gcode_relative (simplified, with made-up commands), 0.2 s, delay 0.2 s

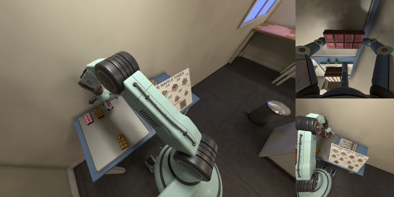R 554 134 69, 1 -24 -97, 87 -48 12, 95, tips 0 -59 146, 48 28 147, -45 26 147. Base. Camera 32 167 700, 48 -36 -80, -60 -80 0

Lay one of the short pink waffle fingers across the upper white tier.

G91 G1 X-15.5 Y-44.4 Z15.5 A0.0 B0.5 C0.6 S92.0
